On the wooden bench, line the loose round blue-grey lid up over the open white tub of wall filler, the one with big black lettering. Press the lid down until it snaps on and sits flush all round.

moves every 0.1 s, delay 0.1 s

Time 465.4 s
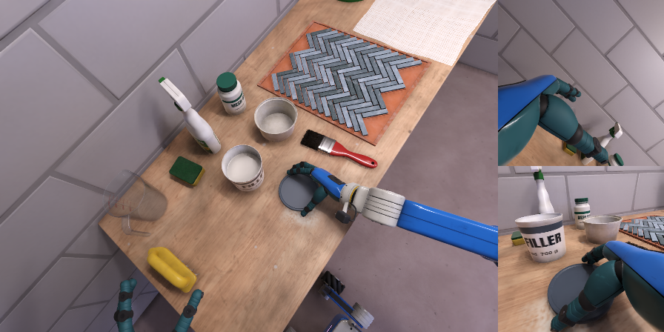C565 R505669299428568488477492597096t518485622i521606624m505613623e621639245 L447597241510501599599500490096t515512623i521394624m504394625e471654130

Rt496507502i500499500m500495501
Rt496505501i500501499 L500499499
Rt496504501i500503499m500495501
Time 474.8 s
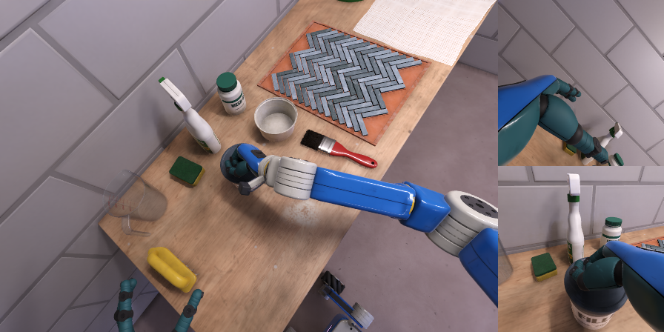C565 R463646307437577486479500598000t534565602i520542564m506540564e577629267 L447597241510501599599500490096t515512623i521394624m504394625e471655130

R500505499
R501507499
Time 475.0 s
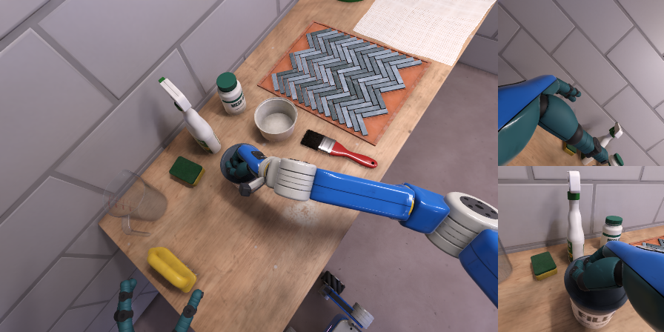C565 R463647307437576487479500598000t534565602i520542564m505540564e577630267 L448597241510500599599500490096t515512623i521394624m504394625e471654130

R500509499
R500511499
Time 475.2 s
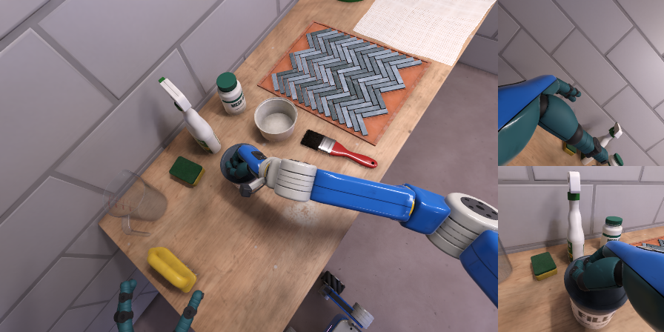C565 R463647307437576487479499598000t534565602i520542564m505540564e577630267 L448597241510500599599500490096t515512623i521394624m504394625e471654130

R500512499
R500514499m500501500
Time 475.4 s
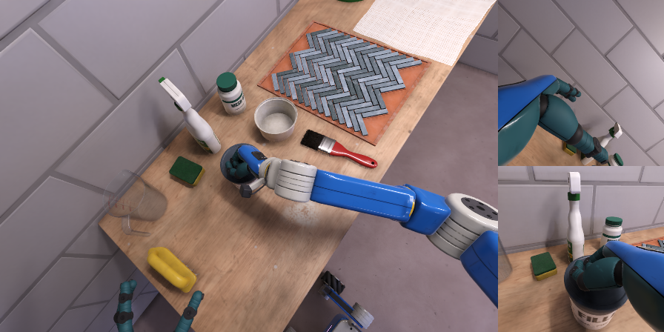C565 R463647307437577488479498598000t534565602i520542564m505540564e577630267 L448597240510500599599500490096t515512623i521394624m504394625e471654130

hold
Rm501501500
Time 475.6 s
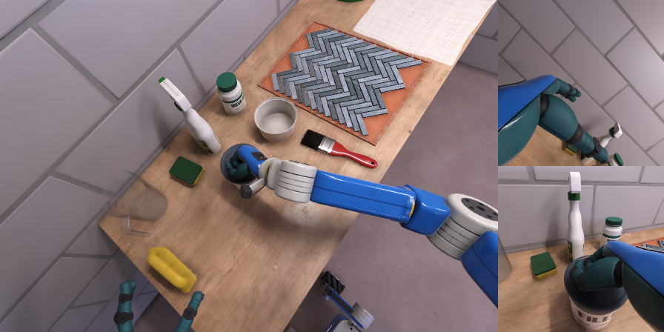C565 R463647307437577488479498598000t534565602i520542564m505540564e577630267 L448597240510500599599500490096t515512623i521394624m504394625e471654130

hold
hold
